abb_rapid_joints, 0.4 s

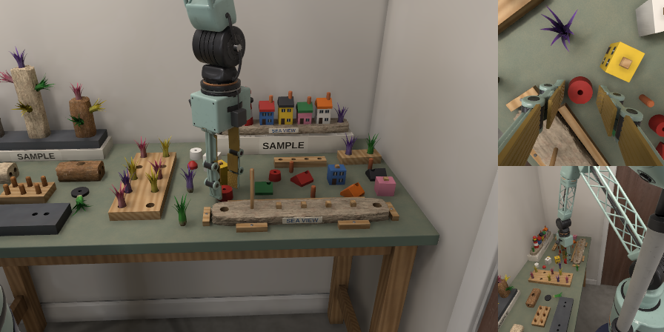R joints -5 43 122 0 16 -88, 671 52 40, 0 0 -100, 100 5 0, 56. Torso joints 144. Base. Camera 55 -567 544, 67 58 -46, 66 -76 -1
MoveAbsJ [-4.7,42.7,121.7,-0.4,15.5,-87.7], vmax, fine, tool0;
g_MoveTo 55.5;
Set_torso [144.2];
Set_base [0.0,0.0,0.0];

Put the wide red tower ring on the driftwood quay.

MoveAbsJ [-4.7,43.7,121.9,-0.5,14.3,-87.6], vmax, fine, tool0;
Set_base [-0.1,0.0,0.0];
